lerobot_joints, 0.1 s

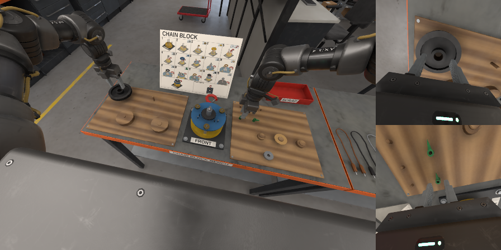R joints 102 17 -126 91 -57 11 74, 558 -184 47, 0 0 -100, -100 2 0, 28. L joints 100 41 -128 59 -67 22 -72, 599 507 75, 0 0 -100, -3 -100 0, 58. Torso joints 796. Base. Camera 117 13 588, 51 10 -86, 19 -98 0
{"right_j1.pos": 101.5, "right_j2.pos": 17.5, "right_j3.pos": -125.9, "right_j4.pos": 90.5, "right_j5.pos": -57.5, "right_j6.pos": 10.6, "right_j7.pos": 74.0, "right_grip.pos": 26, "left_j1.pos": 100.4, "left_j2.pos": 41.5, "left_j3.pos": -127.7, "left_j4.pos": 59.4, "left_j5.pos": -67.0, "left_j6.pos": 22.0, "left_j7.pos": -71.7, "left_grip.pos": 53, "t1.pos": 795.7, "forward.pos": 0.0, "left.pos": 0.0, "turn_left.pos": 0.0}

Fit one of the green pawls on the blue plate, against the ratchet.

{"right_j1.pos": 99.6, "right_j2.pos": 16.9, "right_j3.pos": -126.3, "right_j4.pos": 89.0, "right_j5.pos": -56.7, "right_j6.pos": 9.8, "right_j7.pos": 73.1, "right_grip.pos": 26, "left_j1.pos": 100.4, "left_j2.pos": 41.5, "left_j3.pos": -127.7, "left_j4.pos": 59.4, "left_j5.pos": -67.0, "left_j6.pos": 22.0, "left_j7.pos": -71.7, "left_grip.pos": 53, "t1.pos": 795.6, "forward.pos": 0.0, "left.pos": 0.0, "turn_left.pos": 0.0}
